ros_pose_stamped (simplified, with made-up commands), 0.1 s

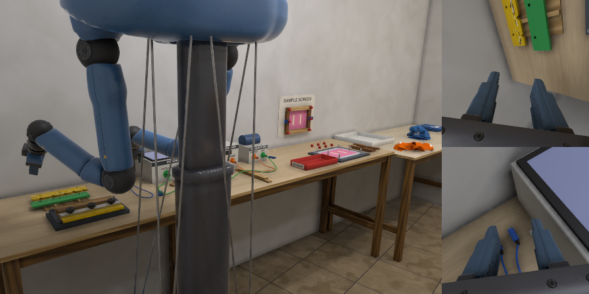R 630 -109 915, 67 -27 -69, -39 -92 -1, 42. L 460 343 999, 73 -1 -69, -62 42 -66, 42. Base. Camera -936 561 1371, 77 -59 -23, -60 -80 1
right_pose: {position: {x: 0.6301, y: -0.1085, z: 0.9148}, orientation: {x: 0.902, y: -0.182, z: 0.383, w: 0.074}}
right_gripper: {position: 0.0422}
left_pose: {position: {x: 0.4597, y: 0.3431, z: 0.9994}, orientation: {x: -0.492, y: 0.776, z: -0.214, w: 0.331}}
left_gripper: {position: 0.0422}
base: {forward: 0.0000, left: 0.0000, turn_left: 0.000}

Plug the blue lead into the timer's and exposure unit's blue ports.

right_pose: {position: {x: 0.6492, y: -0.1059, z: 0.8921}, orientation: {x: 0.898, y: -0.193, z: 0.386, w: 0.081}}
left_pose: {position: {x: 0.4741, y: 0.3146, z: 0.9970}, orientation: {x: -0.303, y: 0.866, z: -0.135, w: 0.374}}
base: {forward: 0.0000, left: -0.0001, turn_left: 0.000}
